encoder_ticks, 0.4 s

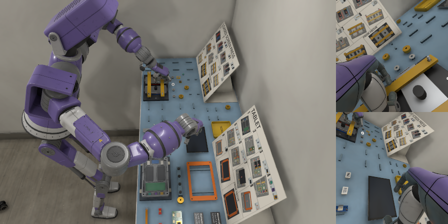R joints 87 47 -74 87 90 -54 -27, 551 -146 123, 0 0 -100, 51 86 0, 36, tips 15 11 112, 15 82 114, 6 43 74, -10 40 66. L joints 57 78 -71 115 31 -40 59, 425 319 28, -1 -1 -100, -100 6 1, 7, tips 18 -31 106, 19 -62 108, 6 -45 63, -10 -43 56. Torso joints 476. Base. Camera 429 -907 1112, 2 68 -74, 100 -2 0
3034,2578,1211,3037,3066,1435,1744,36,15,11,112,15,82,114,6,43,74,-10,40,66,2701,2932,1241,3359,2403,1595,2724,7,18,-31,106,19,-62,108,6,-45,63,-10,-43,56,476,0,0,2048

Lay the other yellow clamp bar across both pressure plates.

3034,2578,1210,3037,3067,1435,1744,36,15,11,112,15,82,113,6,43,74,-10,40,65,2697,2929,1241,3355,2397,1599,2727,0,18,-39,102,19,-53,103,6,-45,63,-10,-43,56,476,0,0,2048
